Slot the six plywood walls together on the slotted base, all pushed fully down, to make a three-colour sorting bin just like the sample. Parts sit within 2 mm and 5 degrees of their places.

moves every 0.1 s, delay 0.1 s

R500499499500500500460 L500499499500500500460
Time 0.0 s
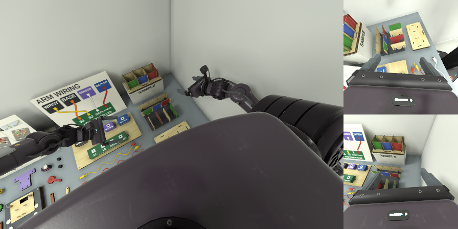C564 R520637365445557561573498568110e603600260 L433659310567564539531523408110e378560228 E470563

R495499498500500500460 L498497499501499501460
R486498496500500500460 L494494498502497503460
R473497494 L488490497502494506500
R461496492500500500460 L482486497503490509500
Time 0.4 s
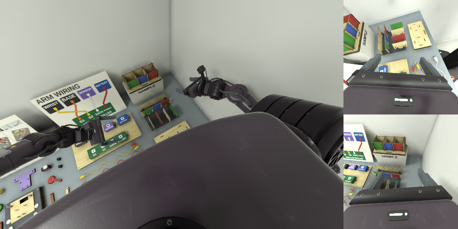C564 R516637364445557561573498568087e602601261 L431657310563565542533526409106e377559226 E470563

R454496491500500500460e478521515 L478483497504489511460
R451496491500500500463e473523514 L477482496505489511460
R456496492e474520514 L477481497505488511460
R463496492e478516512 L477481497505488511473
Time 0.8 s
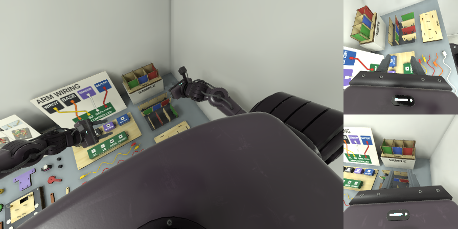C564 R496635361445557561573498568030e594609267 L422650309544571555543538418049e376554214 E470563

R473497494e482512509 L480482497504490511500e501499474
R483498496 L484485497503491509500
R492499497 L488489498503493507500
R498499499 L493493499502496504500
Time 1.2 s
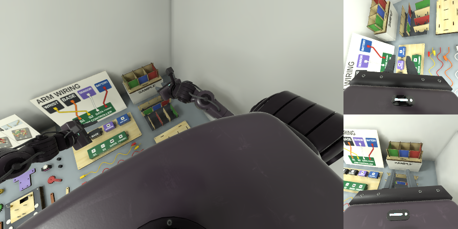C564 R485634360445557561573498568029e587614271 L413643308524572565548549427029e377553203 E470563

L497496499501498502500
L499498500
hold
hold
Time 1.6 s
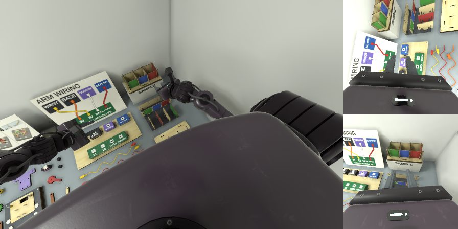C564 R484634360445557561573498568029e586614272 L411642308520572566549551429029e377552200 E470563

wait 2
L502499499
R502499499 L502499498
R503499499 L502499498
hold
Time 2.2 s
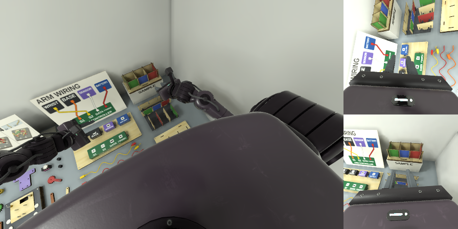C564 R485634359445557561573498568029e586614272 L412642308520572566549551429029e377552200 E470563

R501499499
hold
B500500499
B499502493
B498505482
B497508470
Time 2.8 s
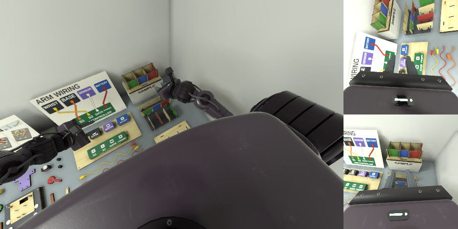C564 R485634359445557561573498568029e586614271 L412642308520572566549551429029e377552200 E470563

B496511459
B494513449
B493516441
B493518434
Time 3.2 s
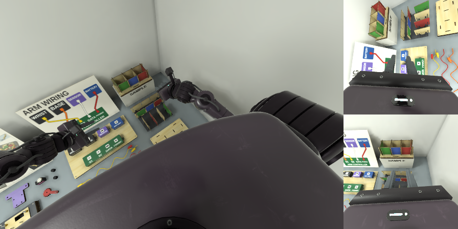C564 R485634359445557561573498568029e586614271 L412642308521572566549551429029e377552200 E470563

B493519429
B493519425
B493520423
B493520424
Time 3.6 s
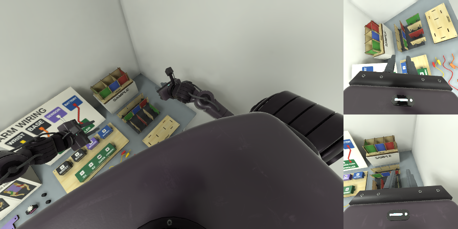C564 R485634360445557561573498568029e586614272 L412642308521572566549551429029e377552200 E470563

B493520427
L501499499 B493518432
B493517437
B494514445
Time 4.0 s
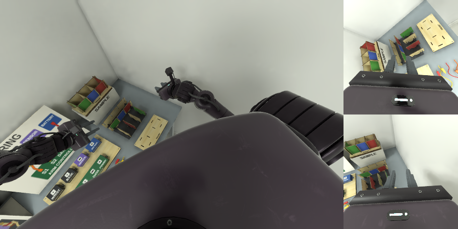C564 R485634359445557561573498568029e586614272 L412642308521572566549551429029e377552200 E470563

B495512454
B496509465
B498506476
B499503488
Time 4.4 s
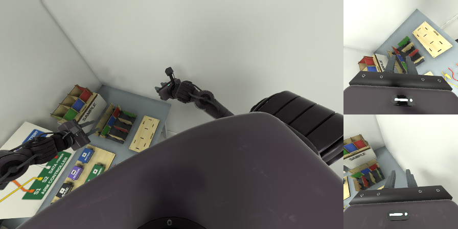C564 R485634360445557561573498568029e586614272 L412642308521572566549551429029e377552200 E470563

hold
hold
hold
hold
